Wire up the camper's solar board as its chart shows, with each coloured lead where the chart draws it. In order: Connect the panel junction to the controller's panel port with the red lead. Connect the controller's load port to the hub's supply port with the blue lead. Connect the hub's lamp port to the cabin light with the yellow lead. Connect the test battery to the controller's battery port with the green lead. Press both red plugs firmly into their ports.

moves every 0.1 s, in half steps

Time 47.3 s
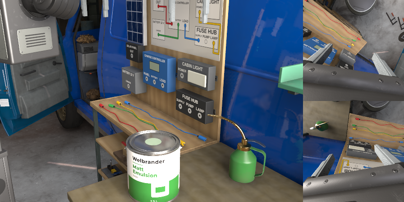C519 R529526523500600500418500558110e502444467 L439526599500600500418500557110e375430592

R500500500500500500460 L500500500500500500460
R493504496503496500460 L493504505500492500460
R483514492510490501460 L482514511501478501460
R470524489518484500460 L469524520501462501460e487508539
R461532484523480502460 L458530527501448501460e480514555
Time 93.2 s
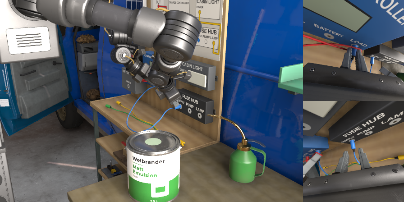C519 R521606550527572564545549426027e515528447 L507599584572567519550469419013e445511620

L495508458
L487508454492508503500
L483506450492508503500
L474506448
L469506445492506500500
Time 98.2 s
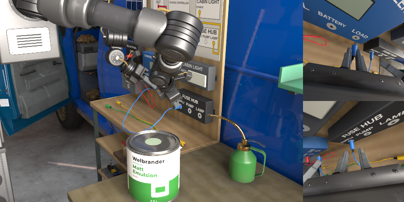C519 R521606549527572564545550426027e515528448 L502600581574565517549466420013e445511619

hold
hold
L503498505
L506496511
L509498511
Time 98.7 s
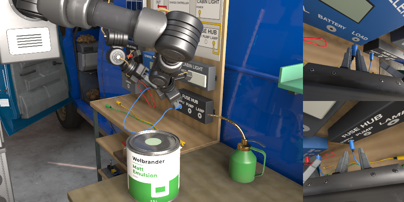C519 R521606549527572564545550426027e515528448 L503599582574565518549466420013e445511619

L509500508
L509500505
L509498505
L509500505
L510500506
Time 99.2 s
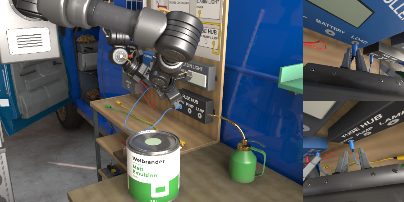C519 R521606549527572564545550426027e515528448 L505599583574565517549466420013e444510620

L512500508
L516498512500498497500
L522498517501498496500
L528498522503498494500e496504510
L534498525e492510515
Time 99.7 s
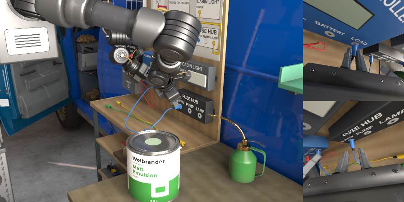C519 R520605549527571564545550426027e515528448 L506599584574565516548466419013e444510621

L538498529504496493500e492514509
L538498529e496510507
hold
hold
hold
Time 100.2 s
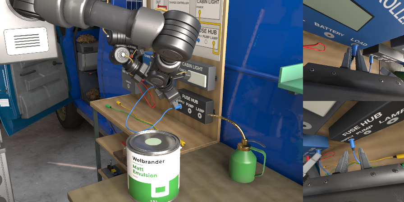C519 R520605549527571565545550426027e515528447 L506599584574565516548465419013e443512623

hold
L538498529506492490500
L543498530508490488500
hold
hold
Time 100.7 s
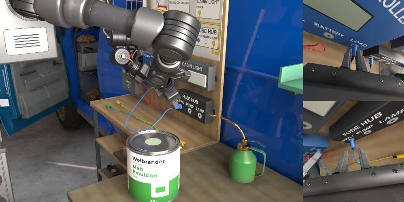C519 R520605549527571565545550426027e515528448 L507599584575564519549466420013e443514622

hold
L528498522503496494500
L518500513
L507502507500498497500
L500502500
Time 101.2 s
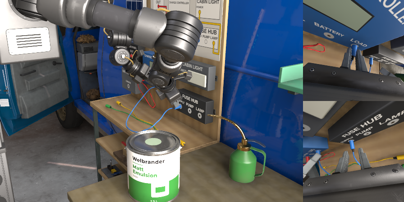C519 R521605549527572564545550426027e515528448 L507599584575563519549466420013e443514623

L499502499
L500502500500498500500
hold
hold
hold
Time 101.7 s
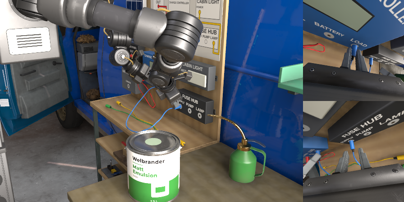C519 R521606549527572564545550426027e515528448 L507599584575563519550465420013e443514623

L499502499500500500515
hold
hold
hold
hold
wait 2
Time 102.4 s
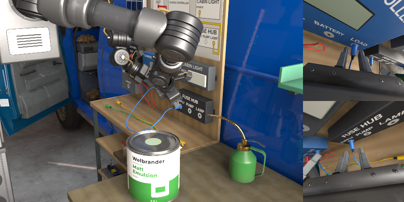C519 R521606549527572564545550426027e515528448 L507600584575563519550465420028e443515622

L499500501
hold
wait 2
R494498489497508500497 L480486495499498501504
R490498478494518500500 L457474494500496503500
R484498467490528502500 L430466494499490507500e504504493
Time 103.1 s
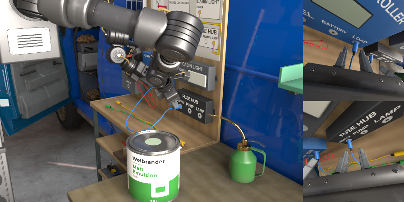C519 R520606546532573560538548421024e515528447 L501597584574564520551466421032e442515623

R481500459486534504500 L412468499496482513500e520480462
R480502453485540505500 L396476509494472522500e537436431
R483506450483544504500 L388488523494462527500e540404410
R487508451482546502500 L391500535496456529500
R489510455482546502500 L397510540496454531500e516418434
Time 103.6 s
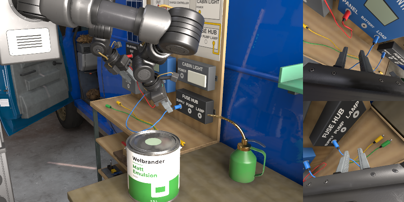C519 R515607534546581536506538408024e517526457 L476593587553578534576474440032e449502610

R494512462480548504500e511472641 L402520544495454530500e505436456
R497516465480548504500e503458653 L408526549495454530500e499466486
R501518463479550503500e495452653 L412536550496452531500e493504520
R504520463479550503500e485458637 L421542556497452530500e495516533
R508522467479550503500e478466615 L431548562499452528500e491528537
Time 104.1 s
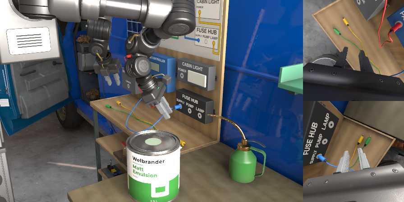C519 R514611526551586504468524408024e518517490 L455601600517588545597494475032e449495608

R508526470479550503500e476472599 L440554567501450525500
R508530473480550504500e471482587 L449560572504450525500
R509532478480550504500e477496565 L459566579505450521500
R515536484482550505500e477514549 L478572585508450515500
R519540488482548505500e481532534 L498574589510452509500
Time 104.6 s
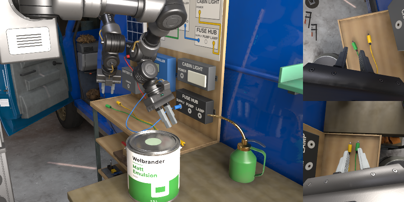C519 R517619520543585470431509428024e512515509 L445617619481586548598511519032e445508619

R522542493483542504500 L522568584514460499500
R525544499486536504500 L539556570516468491500
R526540507490528502500 L545538551515478486500
R525532509493520502500 L542524534512488487500
R516518509497510500500 L527512518506496490500
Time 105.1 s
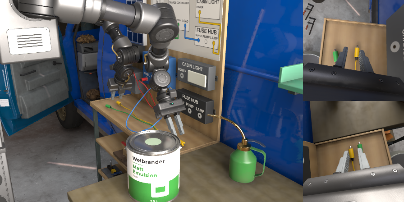C519 R523629521530582452415500448024e506526516 L454629634476582552591502540032e443522619

R507508504 Le497512503
L503498500501500499500
R500500497500500500500
hold
hold
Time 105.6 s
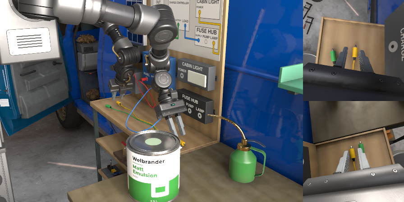C519 R524629521529582451414500448024e506527516 L455629634476582553591500541032e443523619

hold
L500500500
R497498503
R495498506
R495498506
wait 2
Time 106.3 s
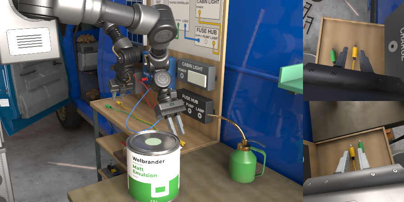C519 R523629522530582451415500448024e505527517 L455629634476582553591500540032e443523619

hold
R507512498 L504514504
R514526499 L510528509501498499500
R514536499 L509538508e488544495
R510534501 L506534505e487542496
R503522500 L500522503
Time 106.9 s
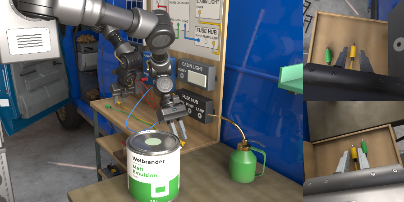C519 R526635522529582451414500448024e503532518 L456635635476582553591500541032e442531618

hold
L501500499
hold
hold
R500500500500500500476 L500500500499500499469
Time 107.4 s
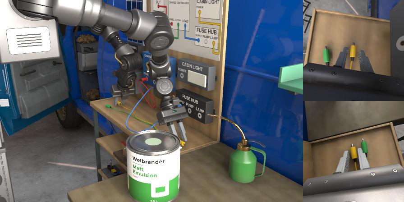C519 R526636522530582451414500448024e503532518 L457636635476582553591500541032e442532617

hold
L499500501500500500500
hold
R500500500
hold
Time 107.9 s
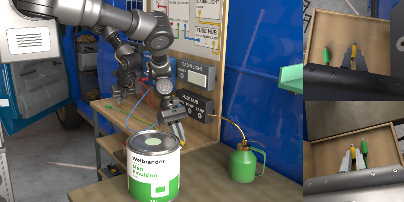C519 R526636522530582451414500448012e503532518 L457636636477582553591500541013e441532617

hold
hold
R493478496500498500500 L494478495
R484456491499496501500 L485456487497502500500
R466436481499492504500 L470436473494506500500
R447434469499488507500e530434478 L451434459493512502500
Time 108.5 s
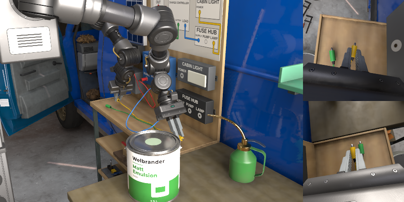C519 R523629520530582452416499446012e506526515 L454629633478583552592500540013e441525622

R425442455499482510500e524432482 L434442441490518502500e499442528
R409454446498476514500e515438492 L424456426487522502500e506444508
R400470441497472519500e506458500 L419470417485524502500e511460491
R403480440497468519500e501476501 L424476408482528502500e513478479
R413484447501464517500 L446472398482532500500e524470455
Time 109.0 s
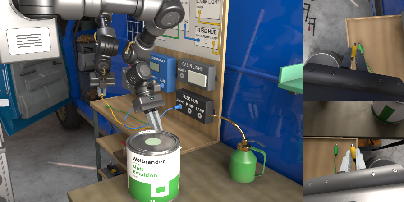C519 R501619508530586458430490429012e510514513 L436618615487588546598504520013e443513624

R430482459504460514500 L474462391483534495500e534458431
R453480469505460512500 L504452391484534491500e533452424
R473478479508462509500 L526444392485534490500e527450428
R490476491510464509500 L545442401486532485500e519444439
R500476500512466505500 L558442407488530484500e514446443
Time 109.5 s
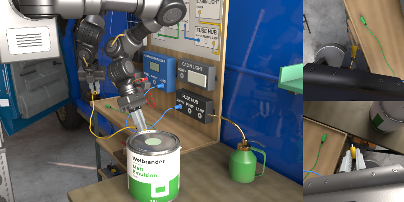C519 R490614501533591474459489409012e511511511 L437607589506594535600497491013e449502607

R512476505513466504500 L570438412489528482500e509440451
R519478509511466502500 L575440416489528482500e503442457
R526480513513466501500 L582440420490528481500
R529484518516466501500 L589444421492530479500
R535490523517464499500e532500386 L597450431492532476500
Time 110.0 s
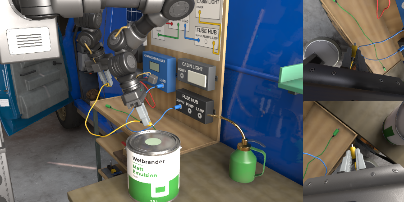C519 R495608503536593494487499401012e517506498 L456592568528593523593480468013e450488596

R546494530517462496500e530512361 L604456435493534475500
R554502535518460495500e519536329 L610464446494534473500e501498511
R560508540518460492500e503548313 L615470455496534472500e497514521
R569514543519462490500e485554318 L617480468497532470500e499524534
R574516547519464488500e474550343 L618488479498532469500e496526537
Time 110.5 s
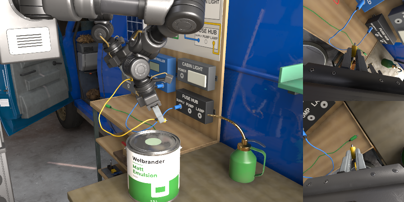C519 R508609512538590520520512403012e519513459 L483583554552585507573460445013e450487599

R580518555520464486500e469544376 L620496489498532469500e493532544
R584518559520464486500e472538414 L623496497500530467500e493534547
R584516559518468489500e482526454 L615498506500526473500e491534543
R578512554515476492500e492518485 L604498512499520477500e493526534
R562506545511484494500e500510506 L582498517499514486500
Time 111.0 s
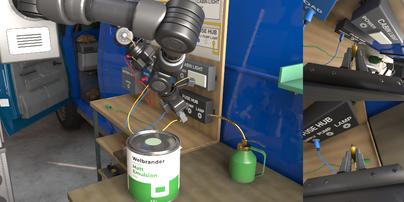C519 R529613525538582542547522414012e514521442 L512582553570571493548446431013e449494608

R546504533 L558498519500508492500e497522521
R527502521504496498500 L532500515e495522520
Le498514511
hold
hold
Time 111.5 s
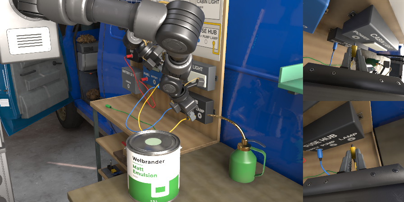C519 R536614530538580546551524417012e515522444 L521581556572568490543444429013e448498611

hold
hold
hold
R504500504 L503500505
R509502505 L509500508
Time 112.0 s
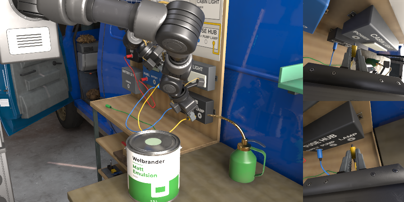C519 R536614530538580546551524417012e515522444 L521581556572568490543444429013e448498611

R510502506 L510500509
R510500506 L510500506
R510500506 L509500508
R510498506 L509500508
R507500507 L507500507
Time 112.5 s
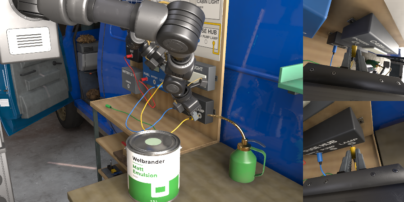C519 R539614531538580546551524417012e515522446 L524582558572569490543444429013e448498612

R510498506 L509498505
R512500508 L512498508500500497500
R519500512 L519500512
R528500520503500497500 L527502518501498496500
R538502526503502494500 L537502525501496496500
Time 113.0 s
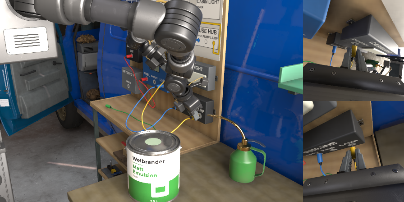C519 R539614531538580546551524417012e516522447 L524581558572568489543444429013e448499612

R547502531504502493500 L547504531503494494500
R552504535505502494500 L553504537504494493500
R552504535 L553504537
R549504533
L552504535
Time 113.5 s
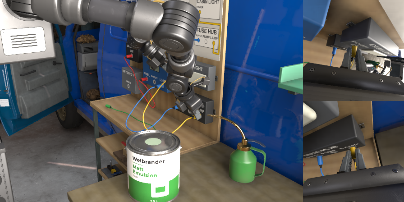C519 R541614532538580546551523417012e516523449 L525581559572569490543445429013e448500612

hold
R546504533
L550504537
R549504535 L553504539504492490500
L555506541505492488500
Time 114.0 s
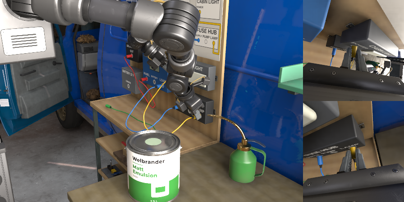C519 R541614532538580546551523417012e516523450 L526581559573568490543444429013e448501612

hold
R550504534 L555506538
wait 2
R534504525505502494500 L538504526504494493500
R519506517505502497500 L524504516503496494500
R506506508503500500500 L510504506501498496500
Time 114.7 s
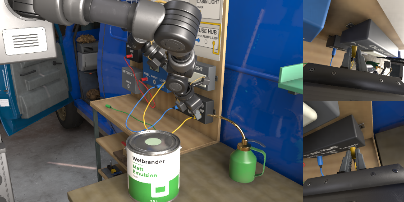C519 R541614532538580546551523417012e516523449 L526581559573568491543444429013e448500612

R496506504 L499504499500498497500
R495506503500498500500 L499504499
R495506503 L498504496500500500500
R496506502
R496506502500498503500
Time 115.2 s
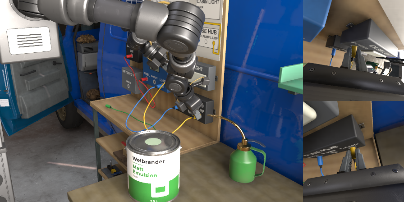C519 R541614532539580546551523417012e516523447 L526582559574567491543444429013e448500612

hold
hold
R500500500500500500500 L500500500500500500500 B500500500
hold
hold
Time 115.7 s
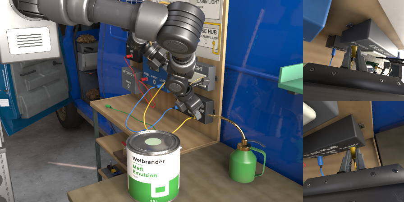C519 R541614532539580546551523417012e516523447 L526582559574567491543444429013e448500612

hold
R499502499500500500515 L499500499500500500515
R496504499499500501500 L498502496
R493506499 L497502495
hold
L499500499
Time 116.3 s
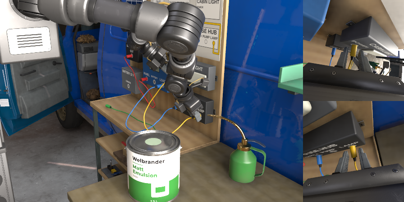C519 R540615532538580546551523417027e516523447 L525582558574567491543444429028e448500612

hold
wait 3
R491484489500500500504 L482488502
R479468476499502501500 L462476506500498503500
R459456458496510504500 L437468516502492504500
R442456448492518506500 L418470526502486507500e490458518
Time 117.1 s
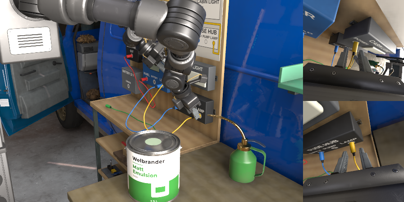C519 R536610528538581544548523415031e515520442 L519578560573568493545445430028e446496615

R426470436485528508500 L400482534503478511500e493460505
R418490430481536510500 L391494545504472514500e501462487
R415508433478542513500 L387510552507466517500
R420518437478544513500e526484606 L387520557508462518500
R426526445477544511500 L389530559507458519500e515468435
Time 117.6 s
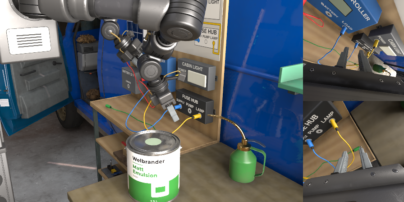C519 R516608512540589520519513403031e518514451 L492578571564576512566453441028e446488612

R432528450476546508500 L389534562508456521500e514466430
R437528457476548506500e505498665 L390540566508454521500e511470427
R443528462478548504500e493490668 L393548568508454521500e511496448
R452528470477548501500e478488663 L401554575510452522500e510520474
R456530477476548500500e470498645 L408562576508452524500e508544500
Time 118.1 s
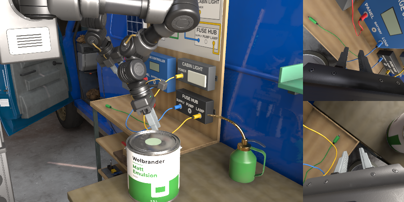C519 R501615501537592489480496402031e519513488 L466588587542583537590469469028e449485599

R464528486477548498500e467510615 L419568578507454522500
R473532497480548495500 L425576581507454522500
R495536512484548491500 L435580582507454522500
R521536527491546486500 L444582578507456522500
R556534545496540480500 L453586576508458521500
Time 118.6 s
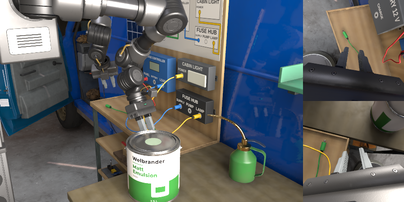C519 R498622502531587461442485420031e512519508 L449606607508585552599487505028e449501609

R578532556500534479500 L460586572507460519500
R582526555505524480500 L470580561505464515500
R572520545508516483500 L479572548503472511500
R556512536506508487500 L489558530503480508500
R541508526504504490500e491502516 L497542519502488507500
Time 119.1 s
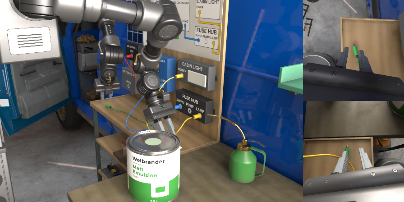C519 R516629514536583457426497433031e509524513 L442626621483582554595499532028e445519616

R522504514 L500522508
R509500505503500497500 L500510503
R501498501501500499500
hold
hold
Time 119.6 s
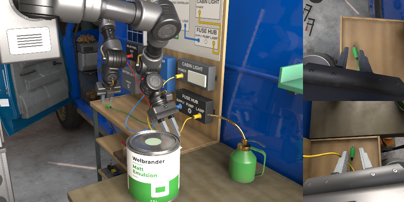C519 R519629516538582457425500434031e508523514 L442629622480582554594500534028e445522616

hold
R503504500500500500504 L506500503500484500504
R504510501 L510504506500470500500
R509518502 L513512509501464499500
R509524505 L512520508501468499500
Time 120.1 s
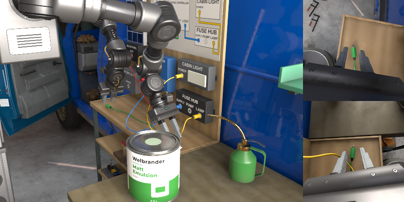C519 R520631516538582457425500434035e507525514 L444630623472582550588500548032e444524616

R509530505 L506530505500480500500
R506530503 L501536501
R503518500 L499526499500498500500
R500506500
L500500500
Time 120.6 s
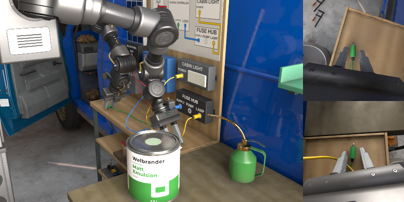C519 R521636517538582457425500434035e506529515 L445636624467582548582500557032e443530615

hold
hold
hold
R500500500500500500465 L500500500500500500469
L499500501
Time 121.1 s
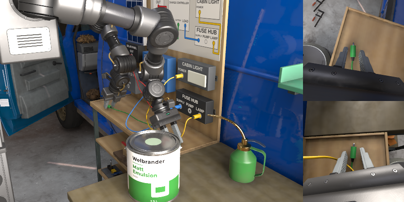C519 R521636517538582457425500434035e506529515 L445636624468582548583500556032e443530615

hold
hold
hold
hold
hold
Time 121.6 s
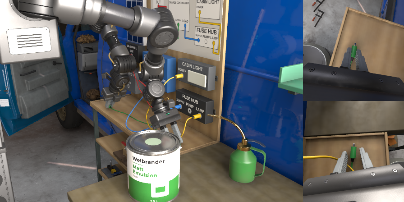C519 R521636517538582457425500434027e506529515 L445636624468582548583500556013e443530615

hold
hold
hold
hold
R487484491 L499480499499502499500
